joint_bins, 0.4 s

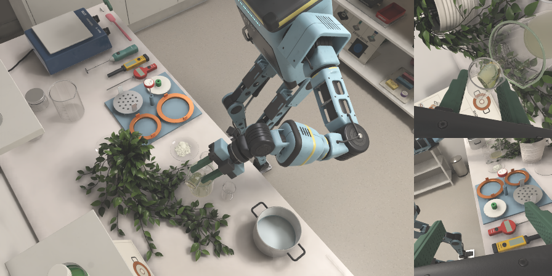R joints 92 41 -29 79 -58 99 -47, 534 -223 1157, -12 89 -44, 99 9 -8, 110. L joints 47 72 -8 108 -110 57 -107, 571 457 1038, 78 -17 -61, -43 56 -71, 40. Torso joints 421. Camera 815 905 2022, -27 -47 -84, -89 45 4

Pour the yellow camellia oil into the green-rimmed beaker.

128 128 128 128 128 128 128 255 52 132 180 147 108 68 101 2 128
